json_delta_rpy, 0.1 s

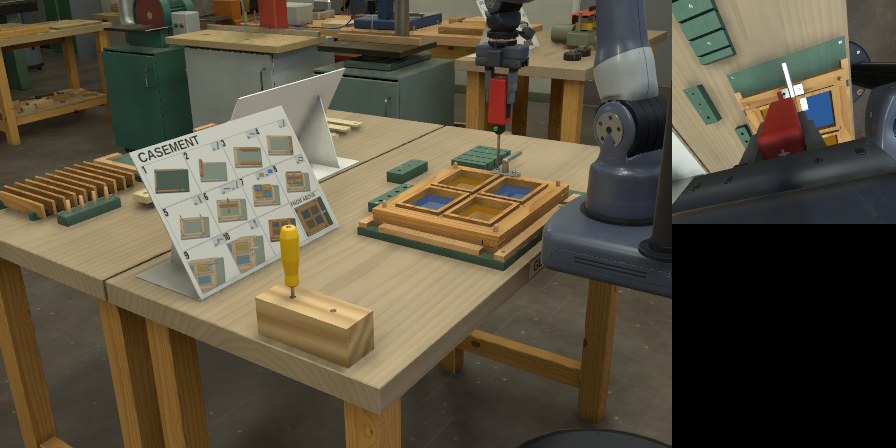R 416 -180 247, 0 0 -100, -100 0 0, 42. Base. Camera -336 1410 642, 57 -73 -38, -80 -60 -4

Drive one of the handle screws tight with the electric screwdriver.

{"arm": {"grip": 0.29}}
